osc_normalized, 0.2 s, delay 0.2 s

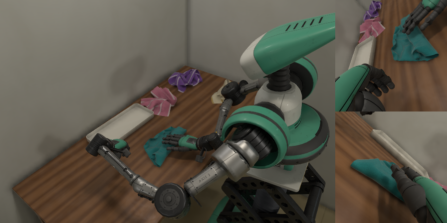R 380 109 780, 32 1 -95, 95 5 32, 30, tips 55 104 74, 27 143 97, 4 153 102, -18 145 97, -39 121 87. L 526 332 869, 2 -1 -100, -25 97 -1, 51, tips 14 -14 124, 20 -79 126, 4 -80 125, -13 -80 122, -28 -82 109. Base. Camera -70 814 1708, 46 -63 -62, -83 -56 -4

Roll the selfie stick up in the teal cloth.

[-0.003, -0.002, -0.029, 0.000, 0.000, 0.000, 0.38, 0.000, 0.000, 0.000, 0.000, 0.000, 0.000, 0.000, 0.000, 0.000, 0.000, 0.000, 0.000, 0.000, 0.000, 0.000, 0.000, 0.000, 0.000, 0.000, 0.000, 0.000, -0.06, 0.000, 0.000, 0.000, 0.000, 0.000, 0.000, 0.000, 0.000, 0.000, 0.000, 0.000, 0.000, 0.000, 0.000, 0.000, 0.000, 0.000, 0.000]
